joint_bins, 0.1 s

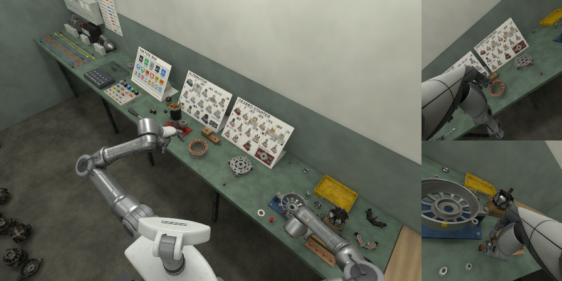R joints 99 62 -111 109 -125 66 -68, 624 -264 65, 7 -1 -100, 86 -50 6, 12, tips 15 31 134, 17 70 135, 7 47 80, -11 43 72. L joints -9 86 44 137 88 -89 42, 431 457 305, 0 0 -100, -100 0 0, 104, tips 9 10 133, 25 -112 135, 6 -113 135, -11 -113 131. Torso joints 697. Base. Camera -22 -208 1254, 49 44 -76, 68 -73 2

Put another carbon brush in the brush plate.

127 125 130 126 132 137 138 17 128 128 128 128 128 128 128 128 128 128 128 128 128 128 128 128 128 128 128 255 128 128 128 128 128 128 128 128 128 128 128 128 127 128 128 128
